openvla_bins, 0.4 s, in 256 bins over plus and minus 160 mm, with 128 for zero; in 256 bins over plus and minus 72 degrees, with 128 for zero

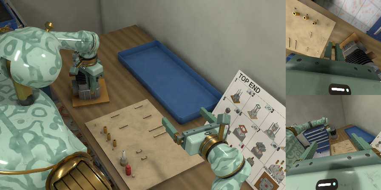R 115 61 1052, -44 -52 74, 90 -21 38, 110. L -200 -30 1511, 1 77 64, -69 -46 56, 11. Base. Camera 1109, -1 -77 -64

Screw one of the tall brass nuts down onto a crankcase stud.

128 128 128 128 128 128 255 125 68 132 127 76 84 0 128 128 128
